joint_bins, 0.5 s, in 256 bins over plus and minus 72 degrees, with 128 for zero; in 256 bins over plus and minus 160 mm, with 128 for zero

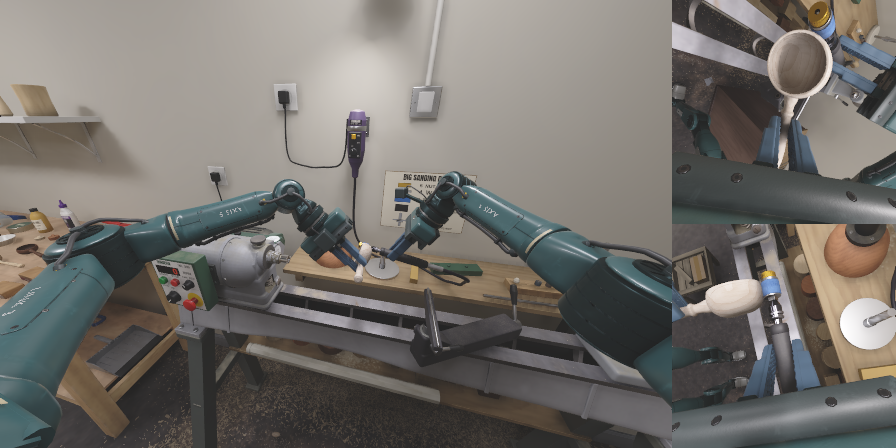R joints 92 -2 -80 27 -70 82 -62, 626 40 194, -1 52 -85, 100 1 -1, 20. L joints 88 48 -81 91 -60 63 54, 521 110 218, 9 -72 -69, 25 -65 71, 11. Torso joints 501. Base. Head 18 26. Camera 117 29 511, 86 28 -43, 31 -95 0

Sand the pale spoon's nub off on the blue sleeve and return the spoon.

128 128 128 128 128 128 128 0 133 131 120 145 105 109 158 0 128 128 128 128 128 128
